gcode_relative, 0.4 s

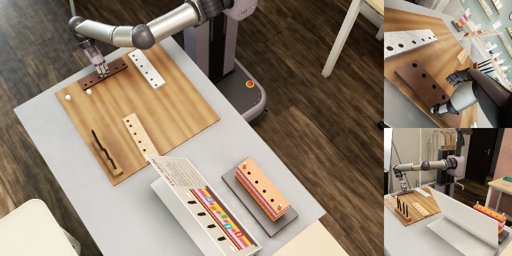R -78 -583 55, 0 0 -100, 100 -3 0, 64, tips 13 1 105, 18 77 105, 3 78 105, -10 78 102. Base. Camera 1001 -854 1576, -38 24 -90, 58 82 -2

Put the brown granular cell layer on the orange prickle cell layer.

G91 G1 X-0.2 Y-0.3 Z-33.6 A-0.4 B-0.3 C-0.5 S63.9
